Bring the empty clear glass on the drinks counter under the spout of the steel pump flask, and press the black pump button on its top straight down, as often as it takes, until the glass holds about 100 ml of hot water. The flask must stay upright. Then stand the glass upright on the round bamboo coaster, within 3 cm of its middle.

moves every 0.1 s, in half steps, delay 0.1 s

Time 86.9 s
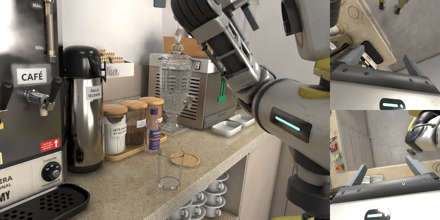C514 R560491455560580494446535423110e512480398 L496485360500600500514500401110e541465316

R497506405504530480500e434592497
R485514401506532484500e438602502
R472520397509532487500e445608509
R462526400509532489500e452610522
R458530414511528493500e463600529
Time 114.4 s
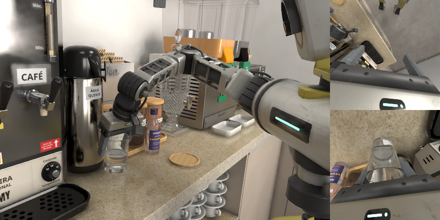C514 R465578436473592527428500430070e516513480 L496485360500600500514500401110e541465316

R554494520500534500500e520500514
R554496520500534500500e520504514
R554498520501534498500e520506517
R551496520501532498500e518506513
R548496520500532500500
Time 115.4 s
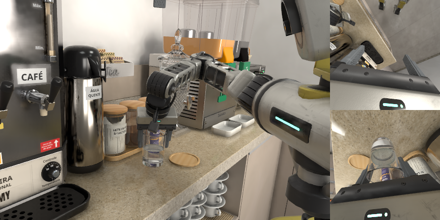C514 R494577448495592538401500488070e529519490 L496485360500600500514500401110e541465316

R557498538500532500500
R551498536501532498500
R535498524500524497500
R520498514500514500500
R512498510500510500500
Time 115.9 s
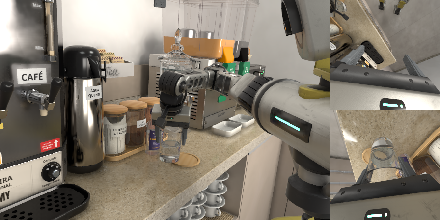C514 R506577456506592538401500514070e543529495 L496485360500600500514500401110e541465316

R512498510500508500500
R511498509500508500500
R511500509500508500500
R512500510500508500500e519500503 Le500500500
R520498517500514500500e529498506
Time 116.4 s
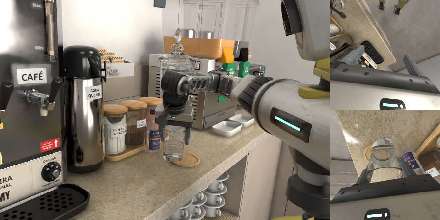C514 R510578459508592537402500522070e548532496 L496485360500600500514500401110e541465316

R535498530500526500500e552496507 Le501500498
R538498535500530500500e560498506
R537500531500528500500e554496504
R526502522500522500500e541494501
R518504516500516500500e526492501
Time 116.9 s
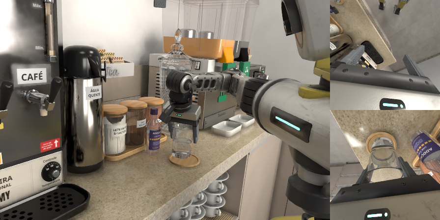C514 R518578467517592534410500544070e561532497 L496485360500600500514500401110e541465316

R511508509502510501500e517494501
R508512506e514494499
R505514504e510494498
R502514501498500499500e506490500
R500510500
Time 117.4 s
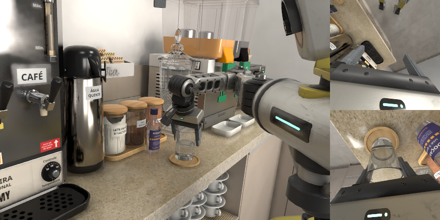C514 R521582469519592533413500549070e566530497 L496485360500600500514500401110e541465316

hold
hold
hold
R501500498500500500524
hold
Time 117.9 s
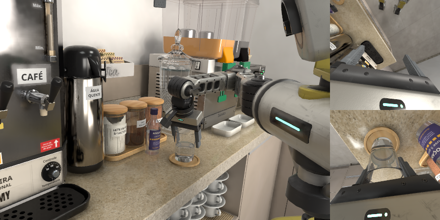C514 R521583469519592533413500549071e566529497 L496485360500600500514500401110e541465316

R500500500
hold
R498492499
R498478496e496490499
R495460493e492486501
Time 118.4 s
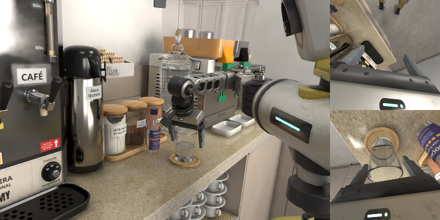C514 R521581469519592533413500549094e566529497 L496485360500600500514500401110e541465316

R495444490e487486500
R493438489e483476499
R495442490e483464496
R495448490e488456495
R495446490e494446492
